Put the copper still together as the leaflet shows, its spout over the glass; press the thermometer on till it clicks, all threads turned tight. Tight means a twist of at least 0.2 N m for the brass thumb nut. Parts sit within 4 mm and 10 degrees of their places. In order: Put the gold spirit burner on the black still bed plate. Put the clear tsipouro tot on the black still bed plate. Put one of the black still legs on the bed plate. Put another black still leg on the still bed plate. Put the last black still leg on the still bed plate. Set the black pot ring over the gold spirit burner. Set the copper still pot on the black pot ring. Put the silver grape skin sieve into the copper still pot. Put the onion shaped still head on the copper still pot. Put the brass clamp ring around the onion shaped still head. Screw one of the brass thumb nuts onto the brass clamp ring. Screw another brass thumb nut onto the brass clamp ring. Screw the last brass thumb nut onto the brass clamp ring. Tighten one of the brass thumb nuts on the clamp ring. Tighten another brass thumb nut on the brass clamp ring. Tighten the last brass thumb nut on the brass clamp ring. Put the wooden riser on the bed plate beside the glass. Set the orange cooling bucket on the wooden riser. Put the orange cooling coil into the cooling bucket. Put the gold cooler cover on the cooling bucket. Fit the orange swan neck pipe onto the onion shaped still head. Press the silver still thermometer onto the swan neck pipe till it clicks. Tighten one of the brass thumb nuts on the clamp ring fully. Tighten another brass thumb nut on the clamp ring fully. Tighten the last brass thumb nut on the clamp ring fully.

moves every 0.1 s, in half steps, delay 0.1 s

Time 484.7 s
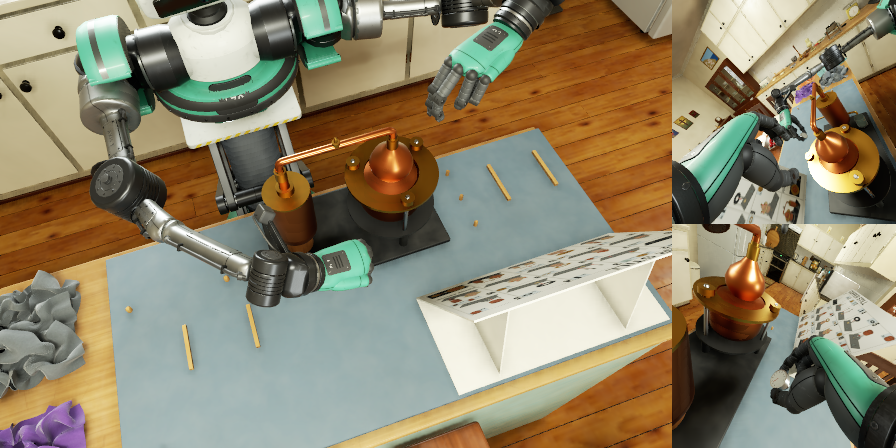C558 R497694348513594530594479525016t515524624i515565625m507545563r490543556l478542551e402668373 L538648392474594478571534561044t515483625i524423626m507424626r490460566l478461560e557663479

R498428522528514507500
R496430522528514507500e494474498
R496428522528514507500
R496428522528514507500
R496428524528514507500
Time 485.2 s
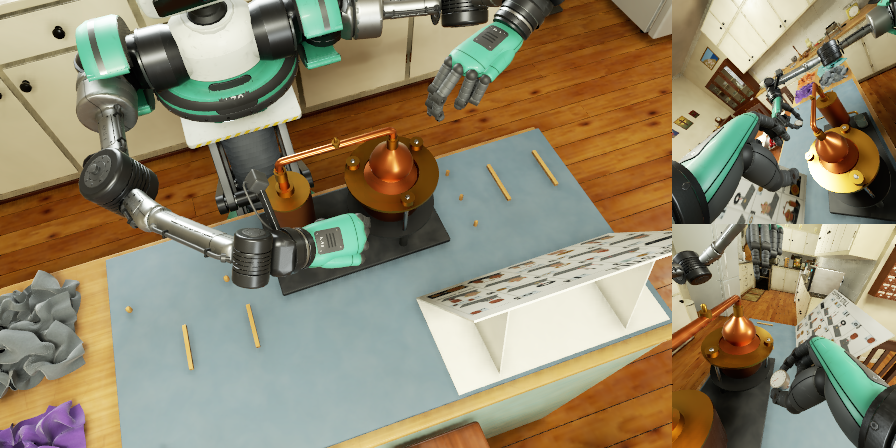C558 R496674355513584553598481507016t515524624i515565625m507545563r490543556l478542551e401662372 L538648392474594478571534561044t515483625i524423626m507424626r490460566l478461560e557663479

R496430524528514507500t502513497
R496430522528514507500
R496430522528514507500e488478498
R496430524530514507500e486478498
R495432526530514507500
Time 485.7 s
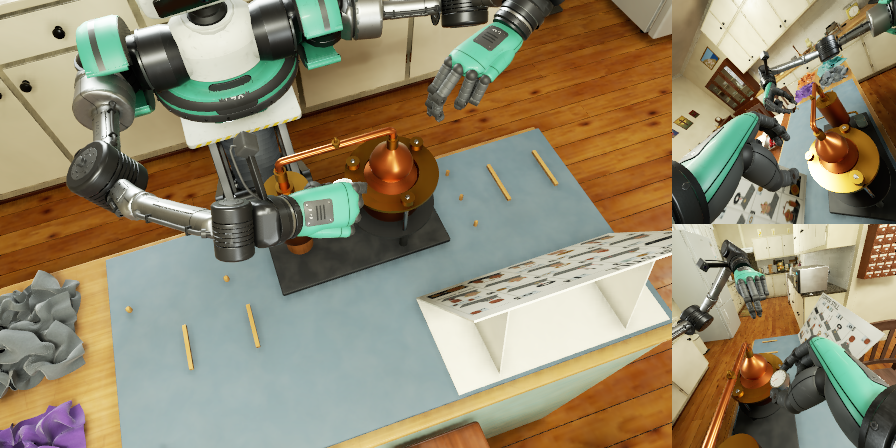C558 R495654362516568571599488490016t516524624i515565625m507545563r490543556l478542551e399657372 L538648392474594478571534561044t515483625i524423626m507424626r490460566l478461560e557663479

R493440532528514507500
R491452538528514507500
R491472550528514507500
R491490558526512505500
R491504554522510504500e450520493
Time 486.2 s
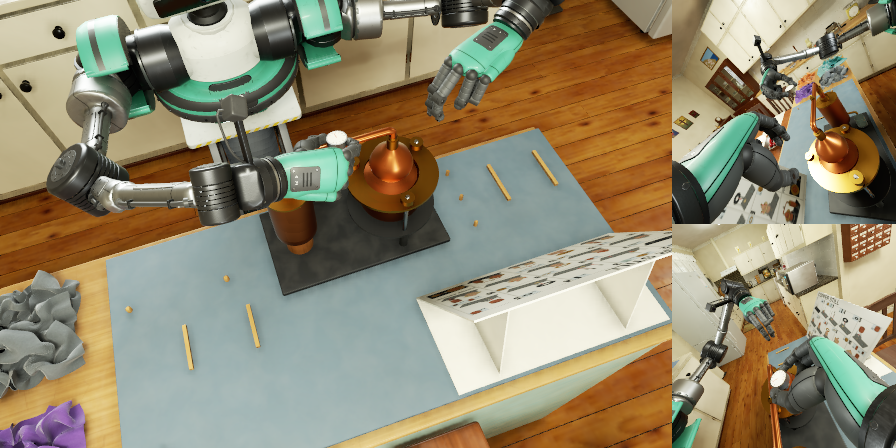C558 R493641374523549584597498475016t516524624i515565625m507545563r490543556l478542551e391656370 L538648392474594478571534561044t515483625i524423626m507424626r490460566l478461560e557663478

R491512544516508504500
R495516526510506502500
R498516512
hold
hold
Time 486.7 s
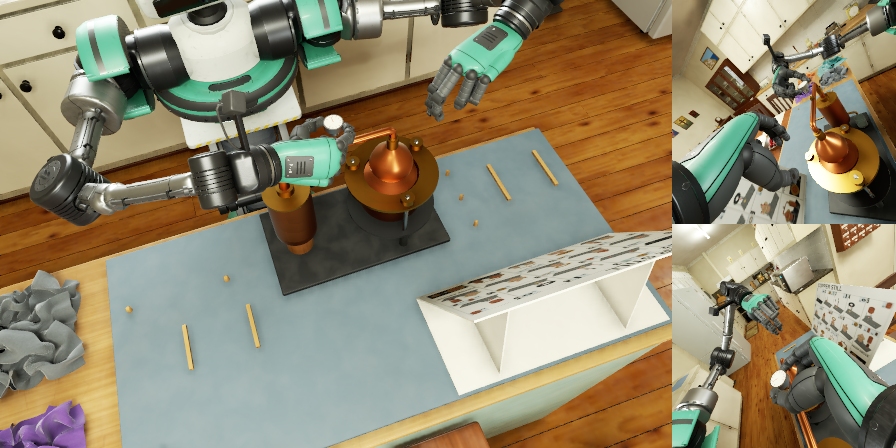C558 R492644382526540588595503470016t516524624i515565625m507545563r490543556l478542551e382661369 L538648392474594478571534561044t515483625i524423626m507424626r490460566l478461560e557663479

hold
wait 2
R500502500
R500506500
R500510502
R500512502
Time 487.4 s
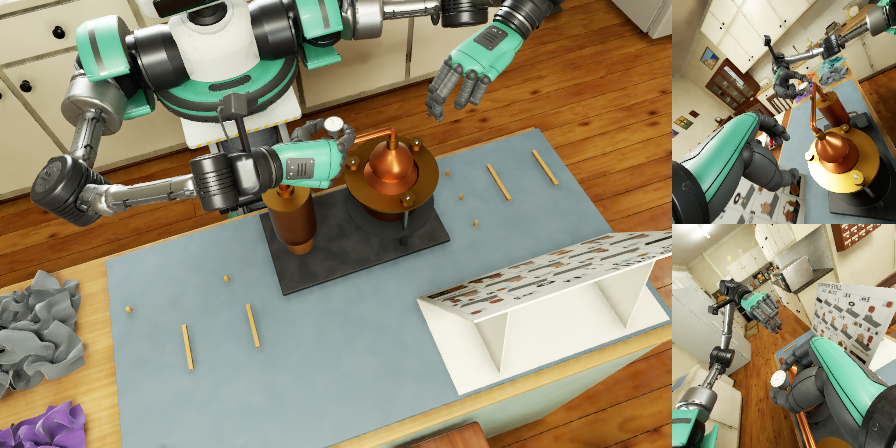C558 R492645382526540588595503470016t516524624i515565625m507545563r490543556l478542551e382661369 L538648392474594478571534561044t515483625i524423626m507424626r490460566l478461560e557663479

R500510500
R500506500
hold
hold
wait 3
R498500500502500502500
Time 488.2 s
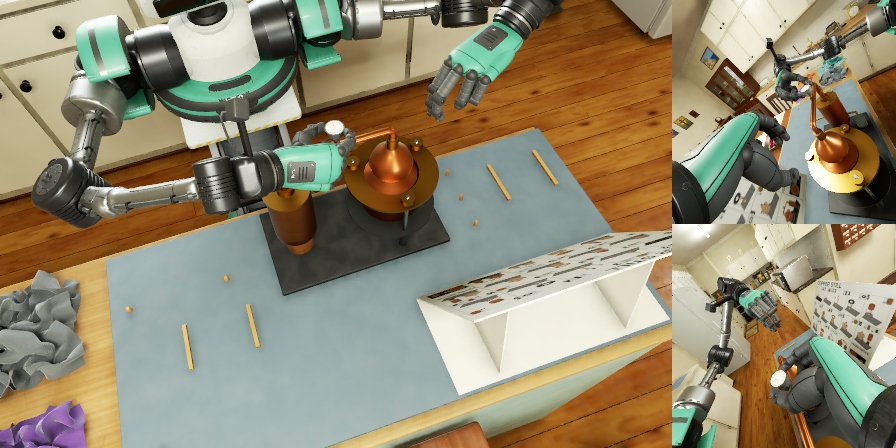C558 R492647382526540588595503470016t516524624i515565625m507545563r490543556l478542551e382663369 L538648392474594478571534561044t515483625i524423626m507424626r490460566l478461560e557663479

R498502500
R500504500
R500506502
R500504502
R500504500
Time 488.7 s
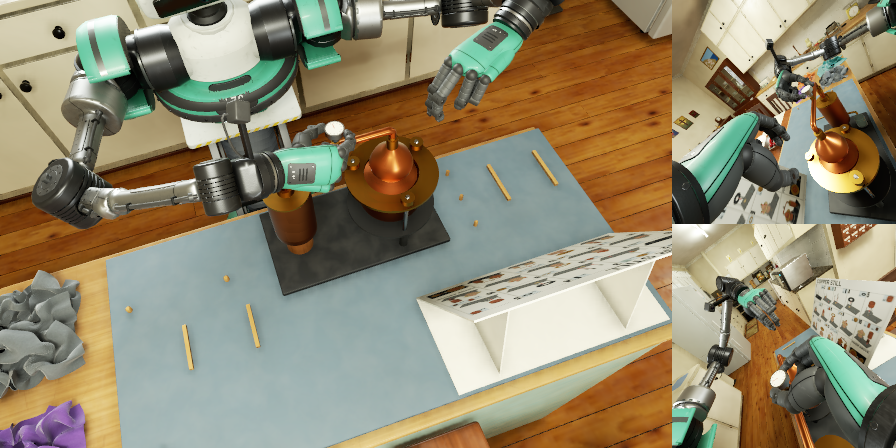C558 R492648382526540588595504470016t516524624i515565625m507545563r490543556l478542551e382663369 L538648392474594478571534561044t515483625i524423626m507424626r490460566l478461560e557663479

hold
hold
Rt499514497
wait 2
Rt499520494i502482494
Rt500523493i503479492
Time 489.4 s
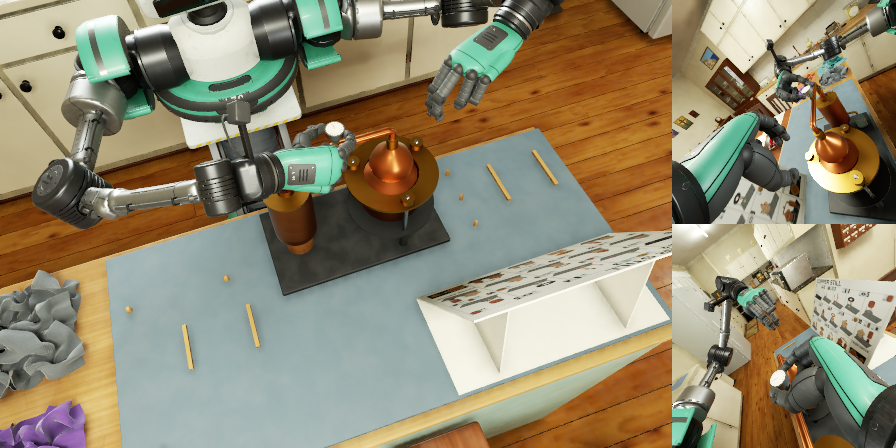C558 R492648382526540588595504470016t517524624i515565625m507545563r490543556l478542551e382663369 L538648392474594478571534561044t515483625i524423626m507424626r490460566l478461560e557663479

Rt500524493i504478492
hold
hold
R498504502
R498504502500500498500
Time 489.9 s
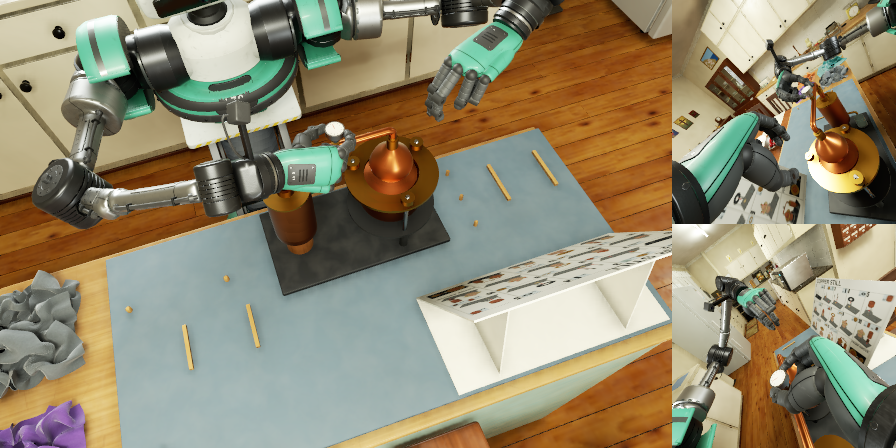C558 R492648382526540588595504470015t516524624i516565625m507545563r490543556l478542551e382663369 L538648392474594478571534561044t515483625i524423626m507424626r490460566l478461560e557663479

hold
R500504500498500498500
hold
hold
hold
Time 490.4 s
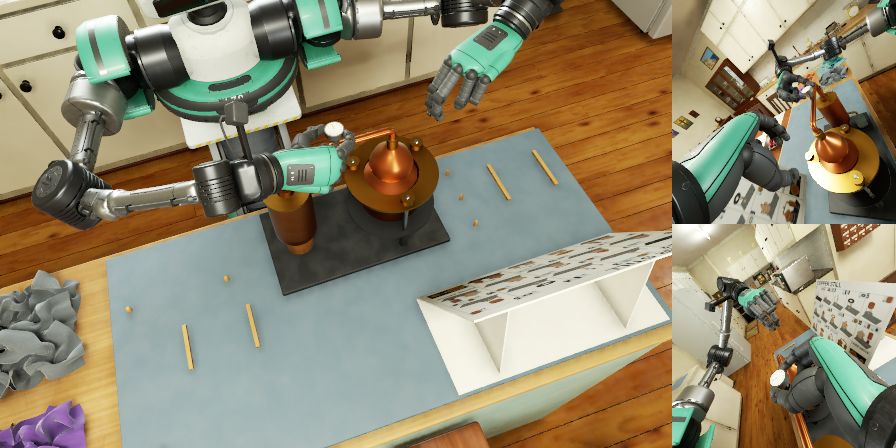C558 R492648382527540588595502470015t517524624i517565625m507545563r490543556l478542551e381664369 L538648392474594478571534561044t515483625i524423626m507424626r490460566l478461560e557663479

R500504500
hold
hold
hold
R500502502
R500500502
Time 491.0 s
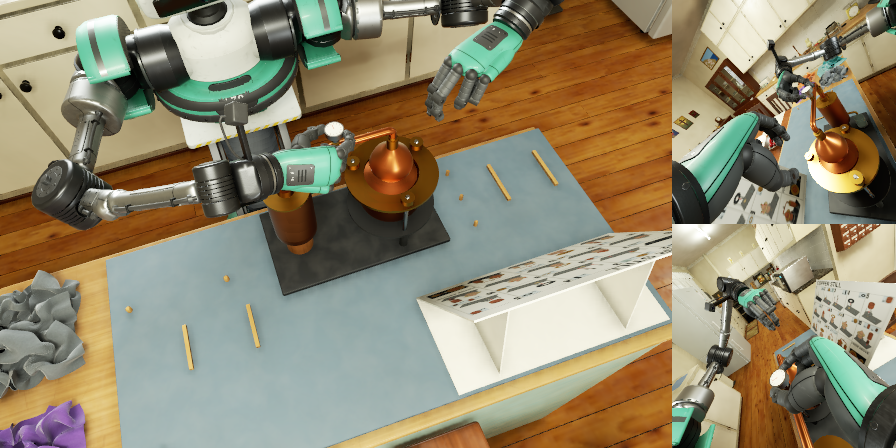C558 R492648382527540588595502470015t517524624i517565625m507545563r490543556l478542551e381664369 L538648392474594478571534561044t515483625i524423626m507424626r490460566l478461560e557663479

hold
R500498500
hold
hold
hold
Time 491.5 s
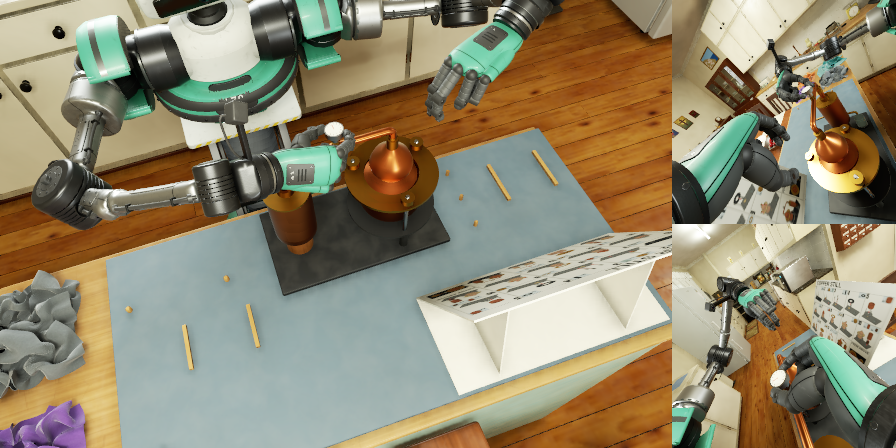C558 R492648382527540588595503470015t516525624i516565625m507545563r490543556l478542551e381664369 L538648392474594478571534561044t515483625i524423626m507424626r490460566l478461560e557663479

hold
hold
hold
Lt505498500i500496500m500499500
Lt529485498i502478498m500488502r500500505l501500501
Lt549463486i502459490m499466502r498491535l500500514
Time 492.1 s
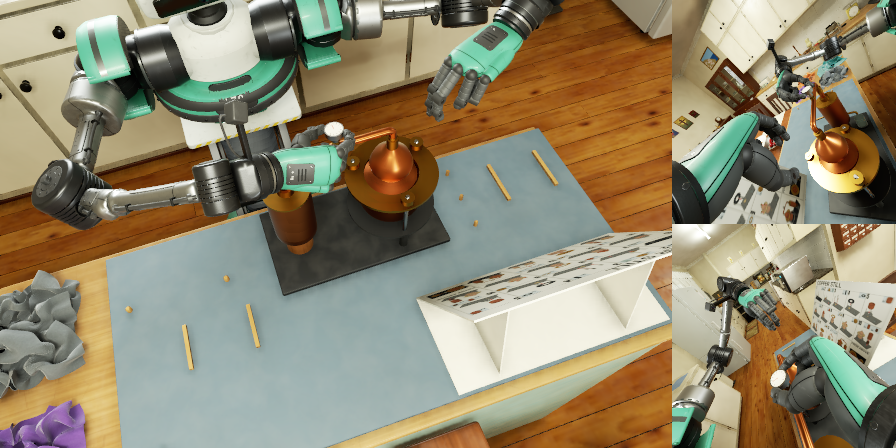C558 R492648382527540588595502470015t515525624i516565625m507545563r490543556l478542551e381664369 L538648392474594478571534561045t518482625i524421626m507423626r490460566l478461560e557663478

Lt548443469i503446477m498438487r494449554l492477540
Rt503523493 Lt521435456i501459477m498440477r492405532l481437537
Lt494447461m498465481r492411501l479423512
Lt486469477i500491491r499444477l487442489
Lt495491492i499499500m499500500l497479489
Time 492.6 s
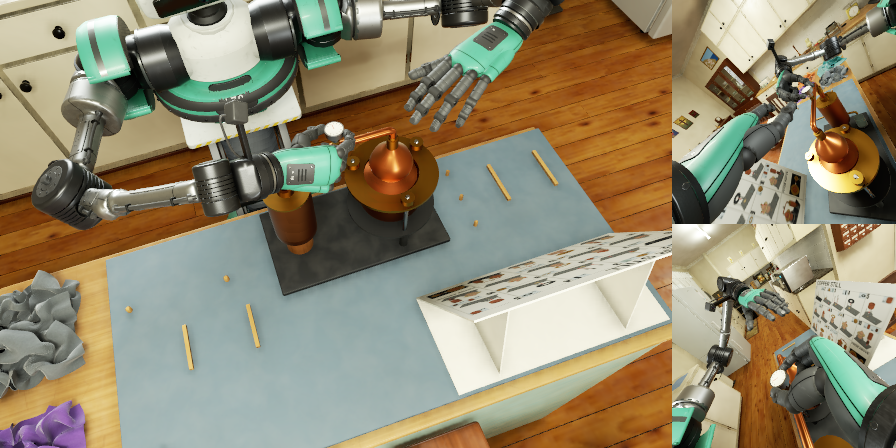C558 R492648382527540588595502470015t516525624i516565625m507545563r490543556l478542551e381664369 L538648392474594478571534561032t565404579i526362602m504353609r481369609l460395598e557663478

Lt497506505i493521517m499518511r502502502l501496497
Lt493522513i490556529m500571513r503548520l502516510
Lt480535512i493580522m501593484r506591501l511557508
Lt469544502i498570507m502576457r507589462l517574480
Lt472535494i500540497m500535457r505552451l514557462
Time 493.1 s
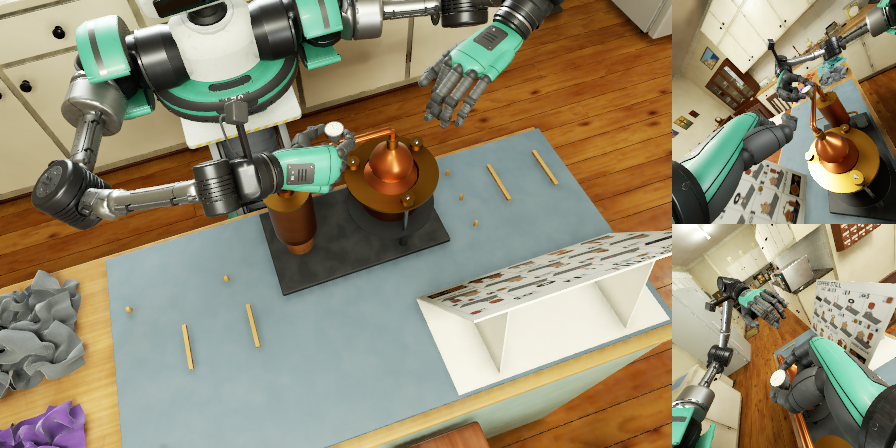C558 R492648382527540588595502470015t516525624i516565625m507545563r490543556l478542551e381664369 L538648392474594478571534561000t547425588i517426629m506437611r487430615l466422604e557663479

Lt480523493m501510476l510521462
Lt492509496m501502494r500502490
Lt497503498i500501500m501501498r500500494l501500493
L494498500t498502498i500502499m500500497r500499495
L482494498500498500500t498502499
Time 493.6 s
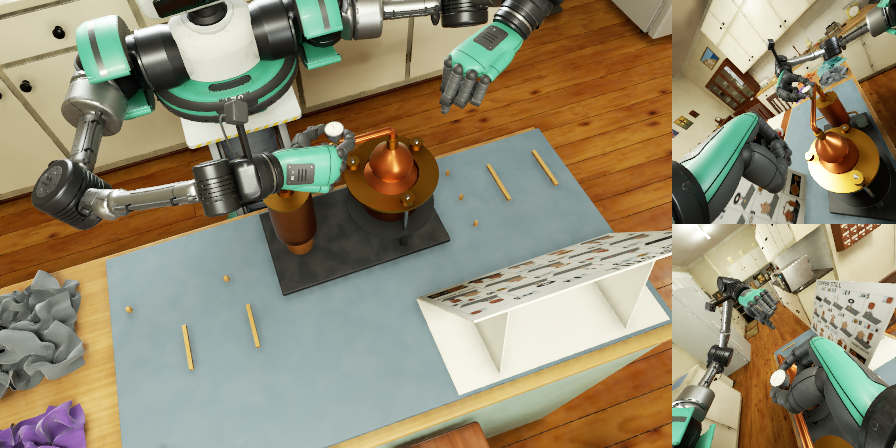C558 R492648382527540588595502470015t516525624i516565625m507545563r490543556l478542551e381664369 L538648392474594478571534561000t523454582i517450625m506456577r490461568l478461561e557663479

L464488493502496502500m500500498
L444480489502492502500
L430476485502490502500e500492486
L422474484504488504500
L420474484504488504500
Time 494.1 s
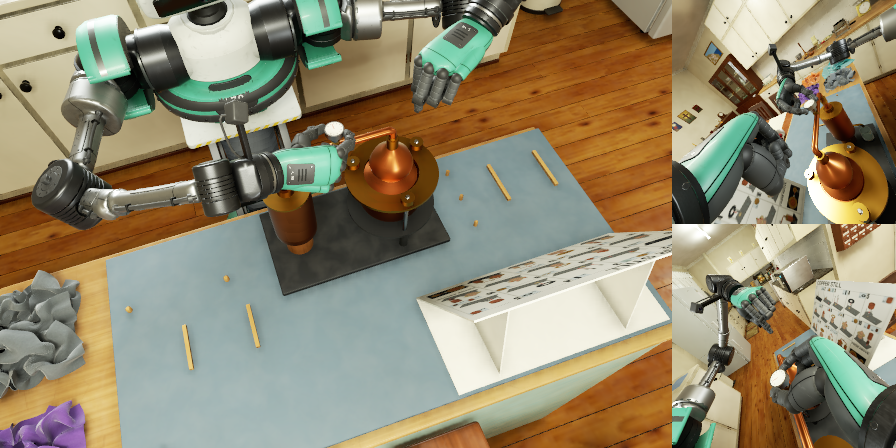C558 R492648382527540588595502470015t516525624i516565625m507545563r490543556l478542551e381664369 L524643389474594478567534566000t521456581i517452624m506456574r490460566l478462560e557662476

L420474484504488504500
L420474484502488504500
L420474484502488504500
L424480484502488504500
L434492487502490502500
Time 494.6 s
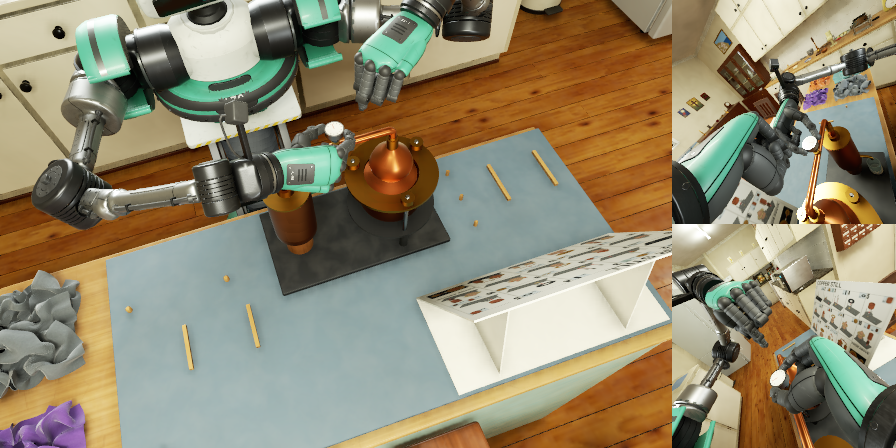C558 R492648382527540588595502470015t517525624i516565625m507545563r490543556l478542551e381664369 L502636385473594478558533575000t521456581i517452624m506456574r490460566l478462560e557660465

L450510491502492502500
L472526495e502502508
L488534498
L498530500
L500522500
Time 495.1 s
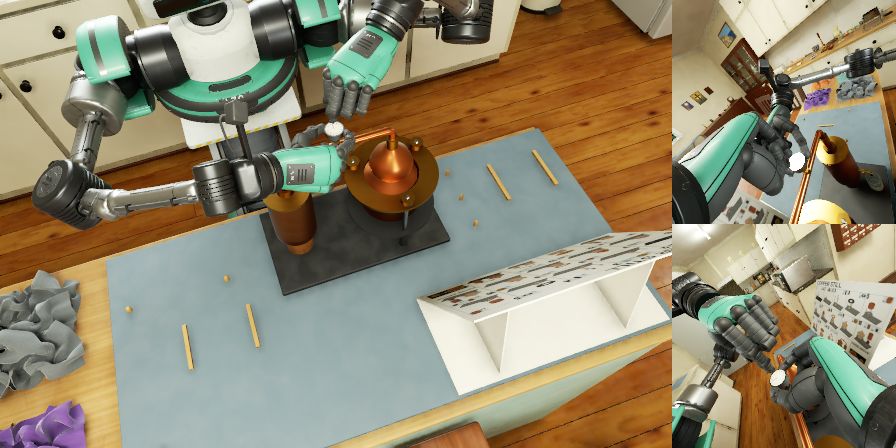C558 R492648382527540588595502470015t517525624i516565625m507545563r490543556l478542551e381664369 L493641383473594478554533578000t521456581i517452624m506456574r490460566l478462560e556660462

L500512500
L500506500
hold
hold
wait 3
L498502502
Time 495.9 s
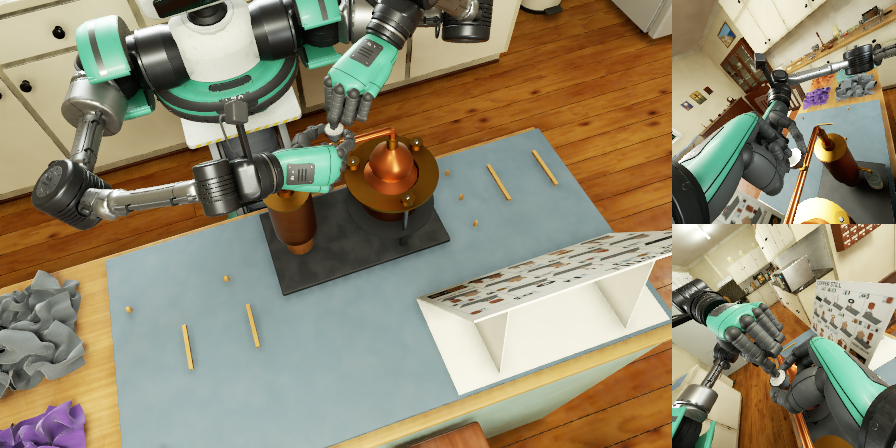C558 R492648382527540588595502470015t517525624i516565625m507545563r490543556l478542551e381664369 L493644383473594478554533578000t521456581i517452624m506456574r490460566l478462560e557661464

L498504504
L500506504
L500506502
L500506500
R500502500 L500506500i499496502
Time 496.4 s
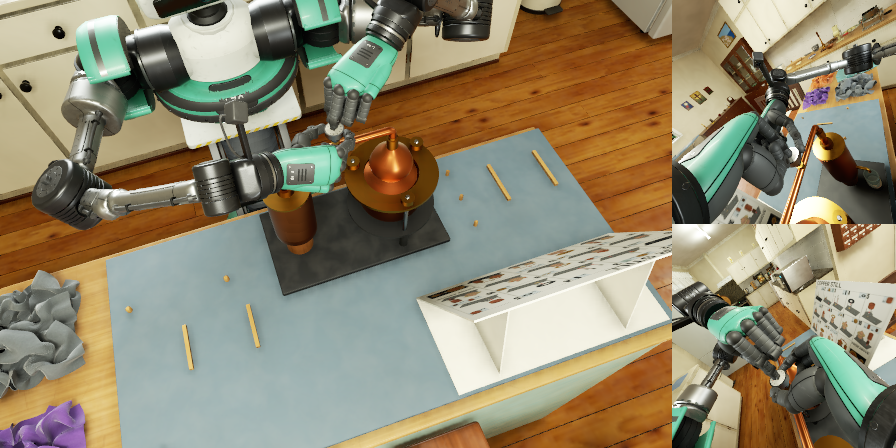C558 R492648382527540588595502470015t517525624i516565625m507545563r490543556l478542551e381664369 L493645384473594478554533577000t521456581i517452624m506456574r490460566l478462560e557661466

L500508500502500500500
R500504502 L500510498i499497501
L498512498i500499500
R502504502 L498514498i500501500
R502506502 L500514498i500499500
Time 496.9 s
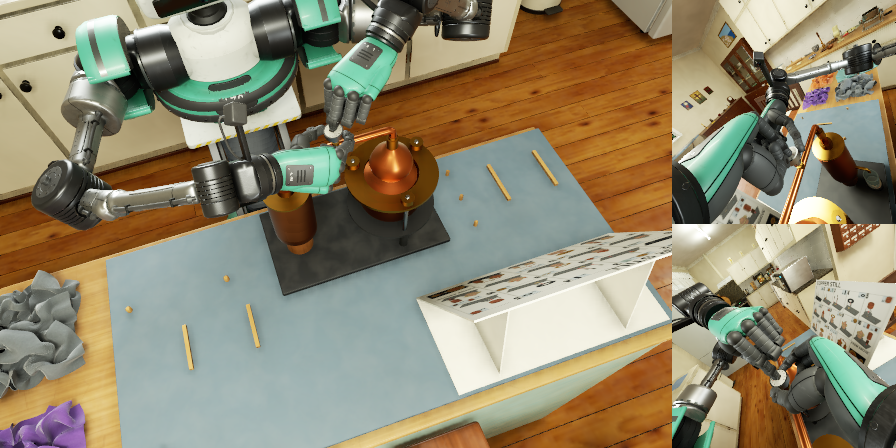C558 R492648382527540588595502470015t516525624i517565625m507545563r490543556l478542551e381664369 L492646384473594478553534578000t521456581i517450625m506456574r490460566l478462560e557661466

L500514500
Li501503499
L500512498i500501500
hold
hold
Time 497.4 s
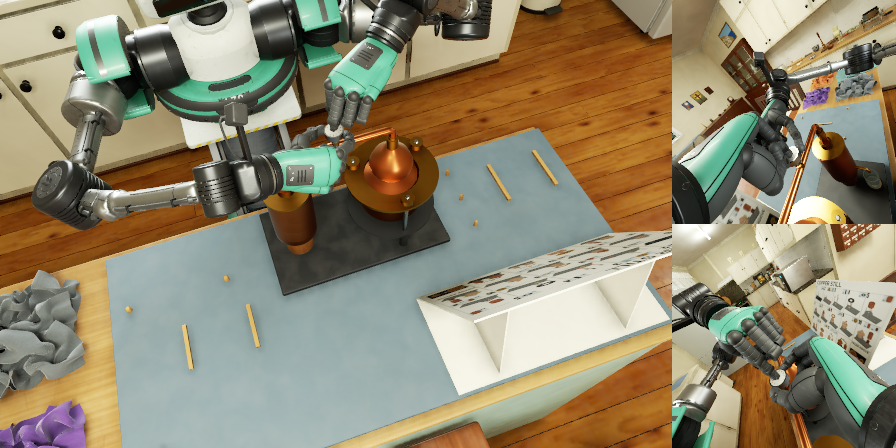C558 R492649382527540588595502470015t517525624i517565625m507545563r490543556l478542551e381665369 L493646384473594478553534578000t521456581i517452624m506456574r490460566l478462560e557662467

hold
R502504502 L500514498
L500516498
hold
R502506500 L500518498i500502499
hold
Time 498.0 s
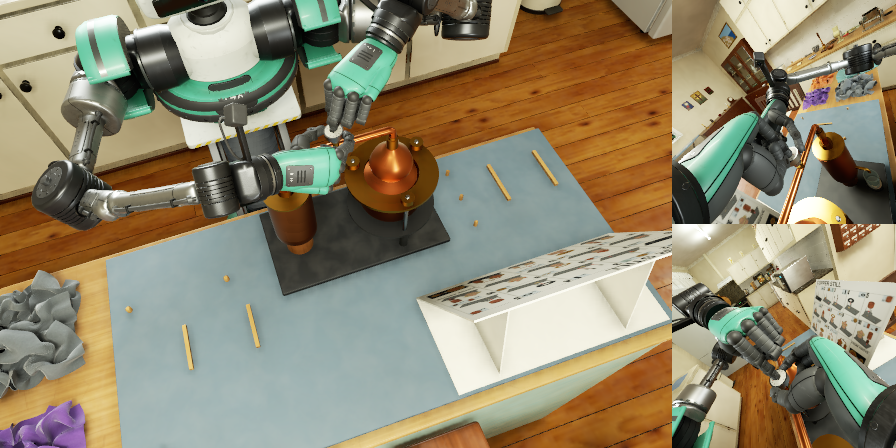C558 R492649382527540588595502470015t517525624i517565625m507545563r490543556l478542551e381665369 L492646384473594478553534577000t521456581i517452625m506456574r490460566l478462560e557662467

R502506502 L500520498
Li501503499
R500502500 L500516500
hold
Li500503499
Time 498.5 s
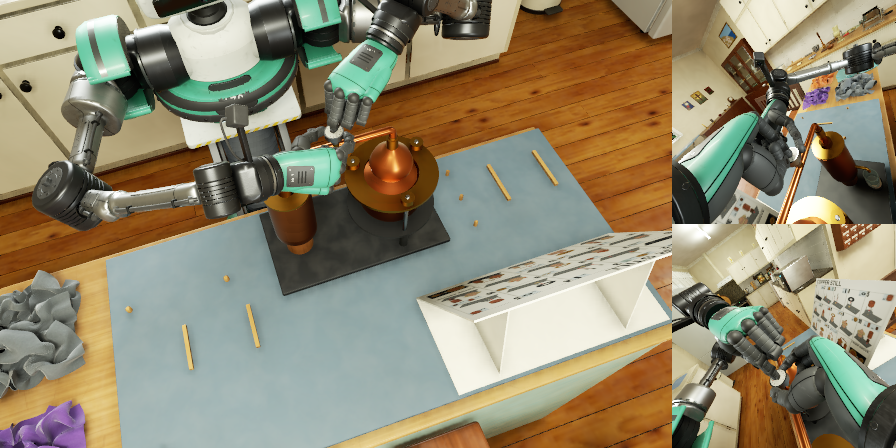C558 R492650382527540588595502470015t517525624i517565625m507545563r490543556l478542551e381665369 L493647384473594477553534577000t521456581i518452624m506456574r490460566l478462560e557662467

hold
hold
R502502500 L500518496i500502499
R502504500
L500520498i500501499
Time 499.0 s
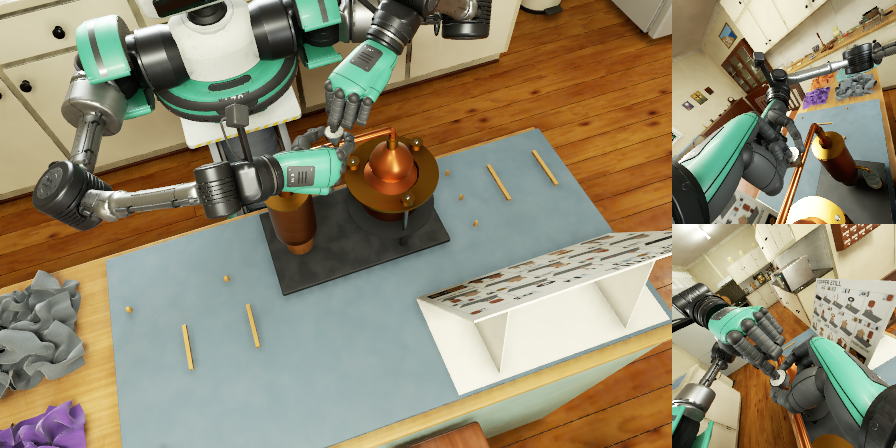C558 R492650382527540588595502470015t517525624i517565625m507545563r490543556l478542551e381665369 L493647384473593477553534577000t521456581i517453624m506456574r490460566l478462560e557662467

R500506498 L500522498
Li500499500
L500524496i499498501
Li500503499
L498524496504500498500i500500499
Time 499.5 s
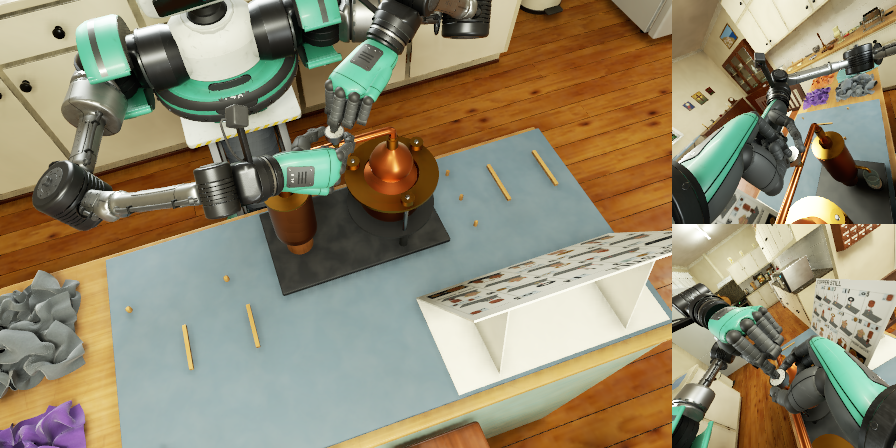C558 R492650382527540588595502470015t517525624i517565625m507545563r490543556l478542551e381665369 L493647384472593477553535577000t521456581i517451625m506456574r490460566l478462560e557662468

Li500504498
Li500501499
Li501508498
Li501509497
Li502510496
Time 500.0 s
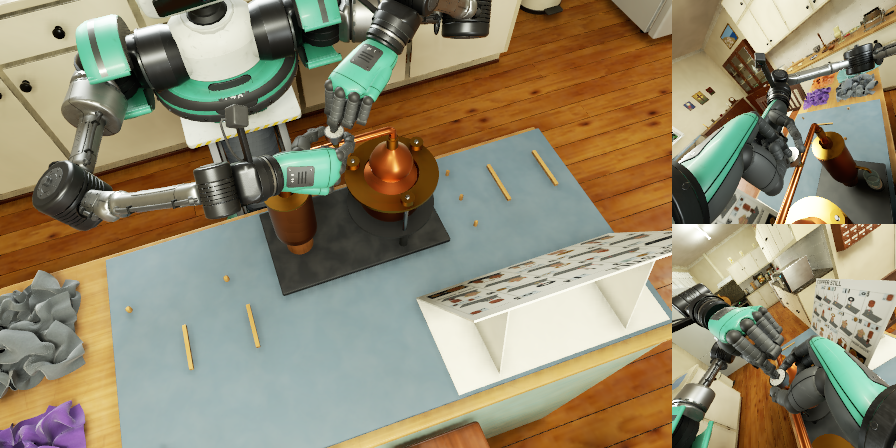C558 R492650382527540588595502470015t517525624i517565625m507545563r490543556l478542551e381665369 L493647384472593477553535577000t521456581i517452624m506456574r490460566l478462560e557662468

R502504498 L500520496i502510496
R502502498 L500516496i502511495
R502500496 L500508496
L500498498i501508496
R500498498 L502482500i501508496
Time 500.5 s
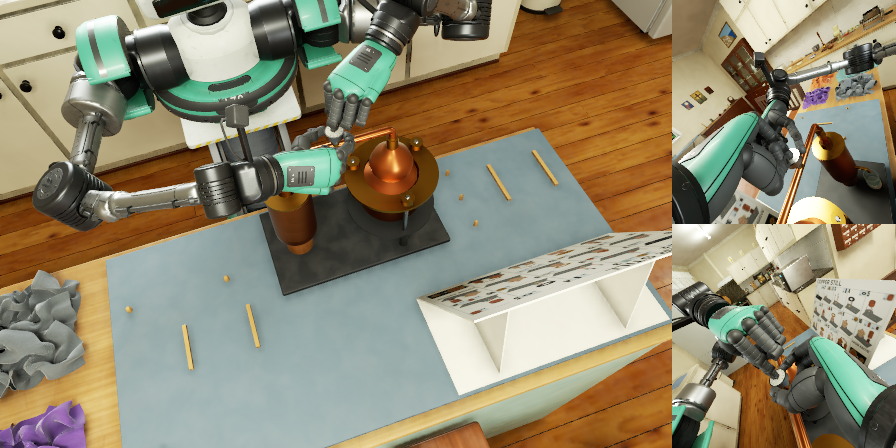C558 R492650382527540588595502470015t517525624i517565625m507545563r490543556l478542551e381665369 L492647383473594478553534578000t521456581i518458622m506456574r490460566l478462560e557662467

R500496500 L500462502i500501500
L498448502i499494503
L500446500
L512452502i499494502
L528462507500502498500e498484496
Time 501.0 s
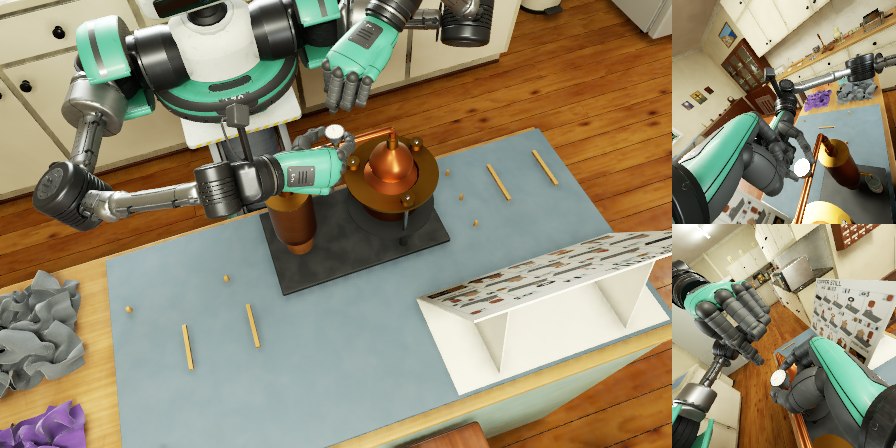C558 R492650382527540588595503470015t516525624i516565625m507545563r490543556l478542551e381665369 L493636384473594479553533578000t521456580i518456623m506456574r490460566l478462560e556659460

L552478511498504498500i500498501e504496518
L570492515498506498500i500498501e507506532
L580500518498506498500
L582502520498506496500
L582504518498506496500
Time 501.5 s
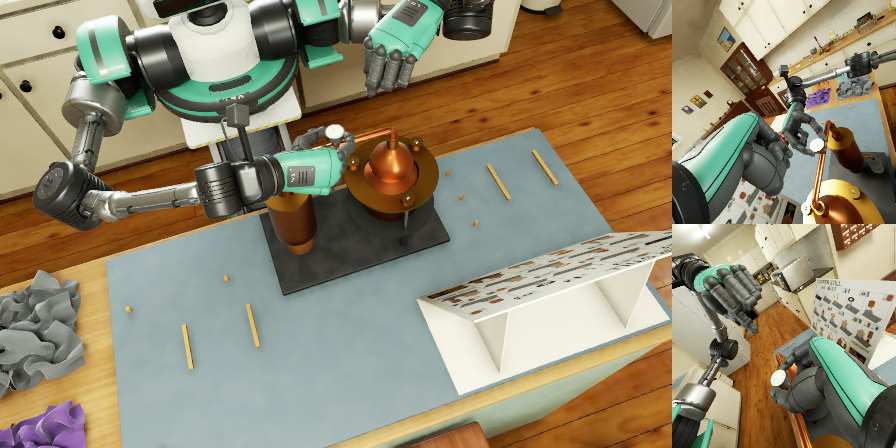C558 R492650382527540588595503470015t516525624i516565625m507545563r490543556l478542551e381665369 L512632388474594478558533575000t521456580i518453624m506456574r490460566l478462560e557658466

L582510518500506496500
L582514518500508496500
L580518518498508496500
Rt503523493 L580520518498506496500
L580520518500506496500e502496518
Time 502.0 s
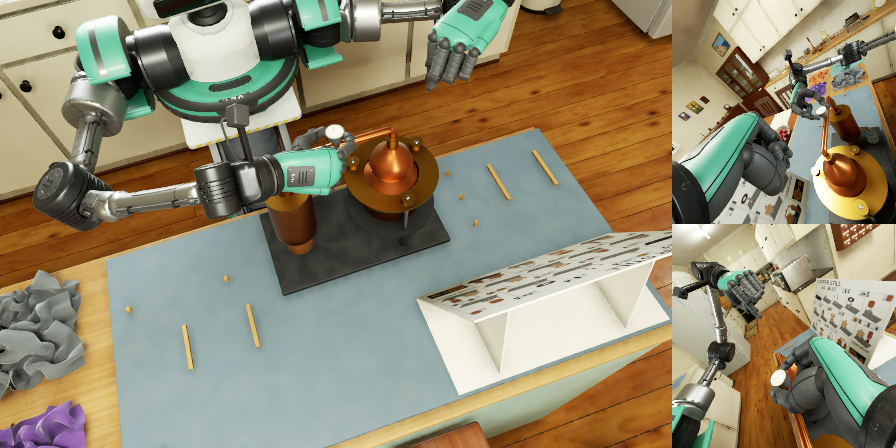C558 R492649382527540588595502470015t516525624i516565625m507545563r490543556l478542551e381665369 L532635392476594478563533571000t521456580i518453624m506456574r490460566l478462560e557660471

L578520516500506496500
L572518515498504496500
L554512511500504498500
L534508509500502498500
L514504504
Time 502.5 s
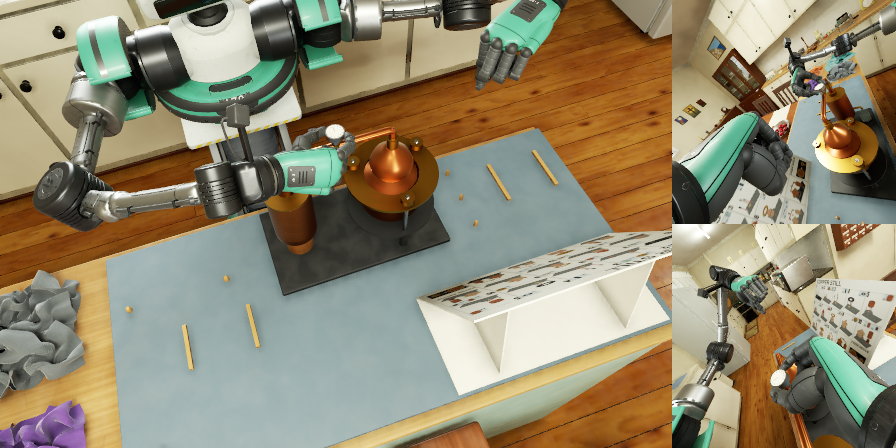C558 R492649382527540588595502470015t516525624i516565625m507545563r490543556l478542551e381665369 L551640396477595479567532567000t521456580i518453624m506456574r490460566l478462560e557660474

L504500502
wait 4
Rt503517496i502483495
Rt501506499i500494499
Rt500499500i500501500
Rt500499500i500501500
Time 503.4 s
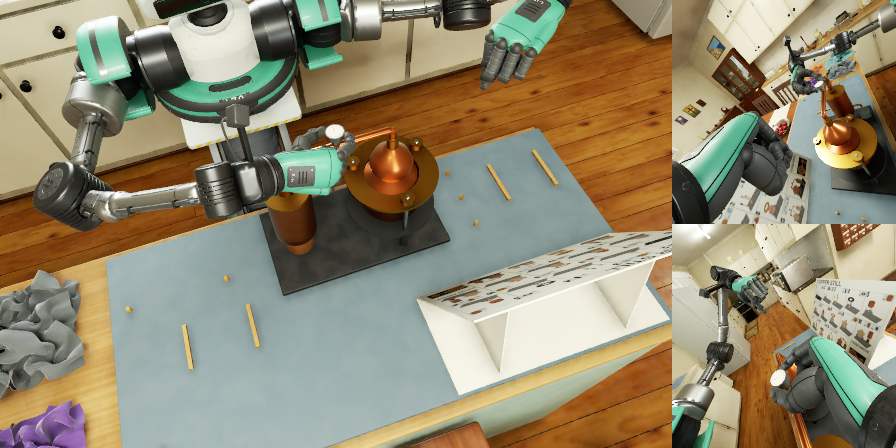C558 R492649382527540588595502470016t516524624i516567626m507545563r490543556l478542551e381665369 L552640396477595479567531568000t521456580i518453624m506456574r490460566l478462560e557660474

Rt500498500i500502500
Rt500498500i500502500
Rt500495500i500506500m500500502r500499501l500499501
Rt500493500i500509500m500499506r500499502l501497503
Rt499495500r500498506l500499504
Rm500500506r500499504l501498504
Ri499501499m500500506r500499507l501499505
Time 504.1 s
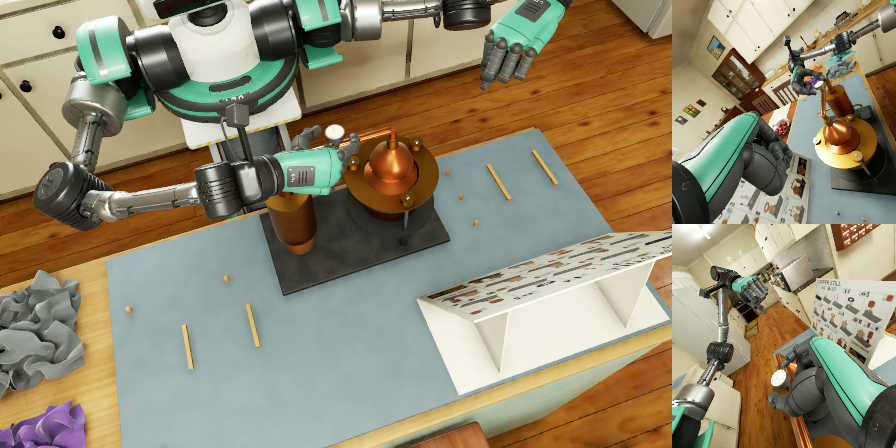C558 R492649382527540588595502470029t516516624i516577626m507544568r490541560l478540554e381665369 L552640396477595479567531568000t521456580i518453624m506456574r490460566l478462560e557660474

Rr500499505
Rm500500503r500499504l500500503
hold
Rl500500501
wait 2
R498498496
R496494490
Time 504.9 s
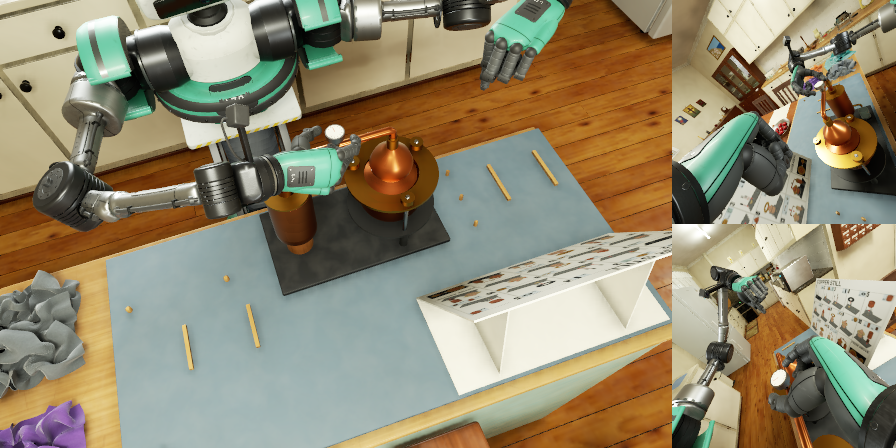C558 R492649382527540588595502470029t515516624i515577625m507544574r490540566l479539559e381665369 L552640396477595479567531568000t521456580i518453624m506456574r490460566l478462560e557660474

R494490482
R490486476
R487482470498500498500e500484500
R483480468496500500500
R471476465490502502500
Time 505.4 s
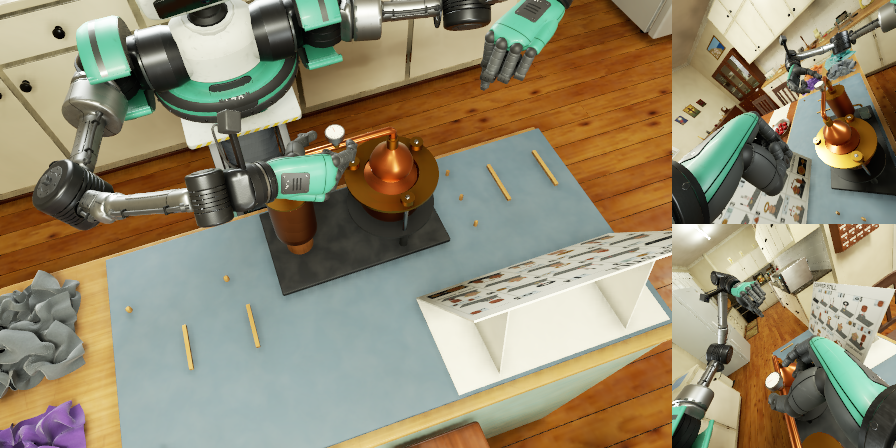C558 R490647377527540588595502470029t515516624i515577625m507544574r490540566l479539559e381663369 L552640396477595479567531568000t521456580i518453624m506456574r490460566l478462560e557660474

R457470467484502504500
R445466469478504508500
R435464469474504509500
R431460471472504509500
R431460471472506509500e462458509
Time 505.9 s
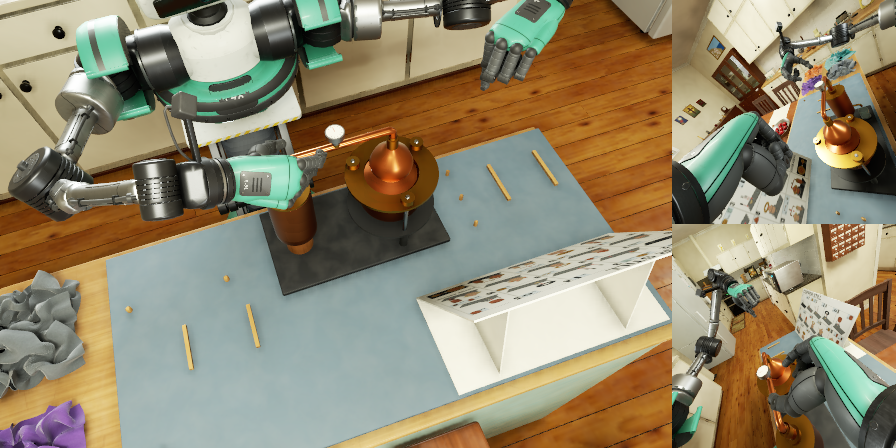C558 R477639367527555579594501467029t515516624i515577625m507544574r490540566l479539559e375655369 L552640396477595479567531568000t521456580i518453624m506456574r490460566l478462560e557660474

R431462471472504509500e462454513
R433462471472504509500
R437464473474504507500
R444470477478504508500
R460476483484502506500
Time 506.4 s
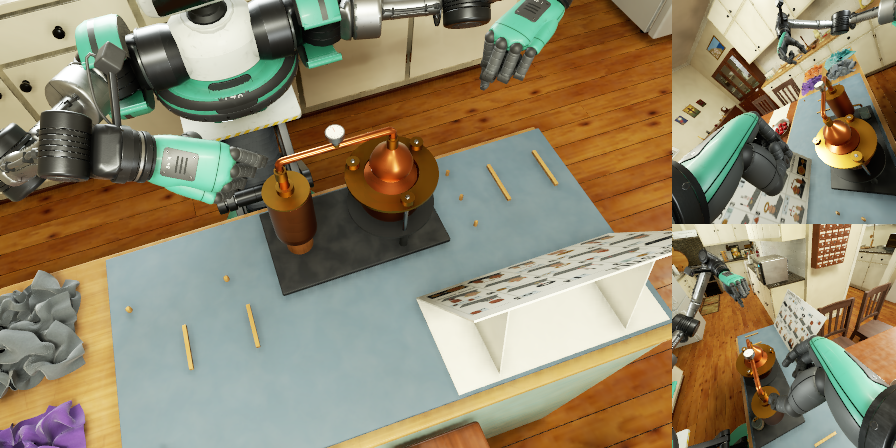C558 R459630359525576560593500462029t515516624i515577625m507544574r490540566l479539559e366645372 L552640396477595479567531568000t521456580i518453624m506456574r490460566l478462560e557660475

R474486487488502504500
R488494494
hold
hold
hold
hold
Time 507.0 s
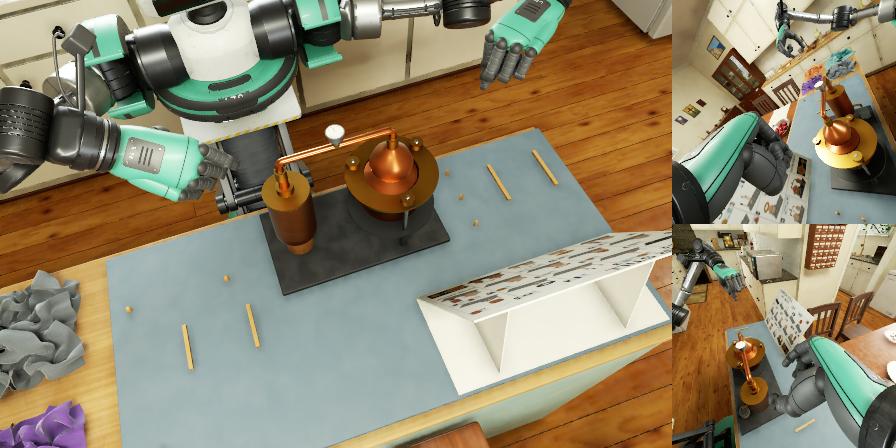C558 R453627355524582553592499461029t515516624i515577625m507544574r490540566l479539559e363642374 L552640396477595479567531568000t521456580i518453624m506456574r490460566l478462560e557660475

Lt500500502i499496501m500500501
Lt499502517i499482504m499499511
Lt496519538i500465505m499489532
Lt495542541i503455502m499461547
Lt495552525i505461498m501441538l501499500
Li505473496m501455518
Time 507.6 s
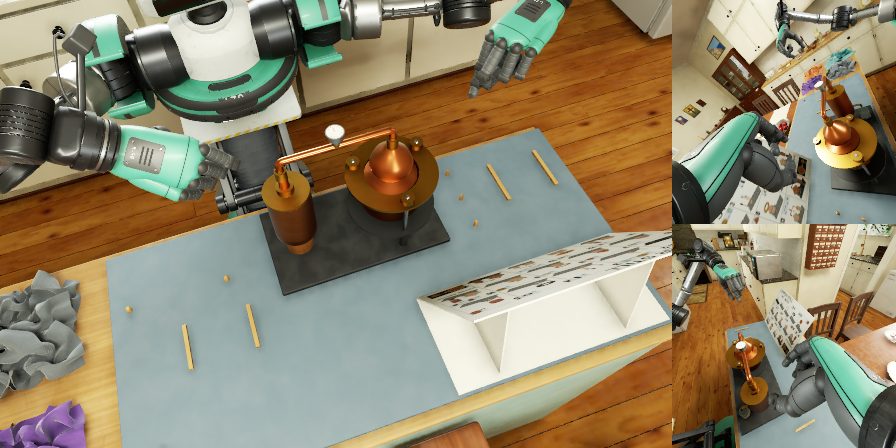C558 R453627355524582553592499461029t515516624i515577625m507544574r490540566l479539559e363642374 L552640396477595479567531568043t517483623i519415629m505435617r490460566l478462560e557660475

Lt499520497i504485496m501471502
Lt500507498
hold
hold
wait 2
L492510494502500498500t500489501i500504500m500506500
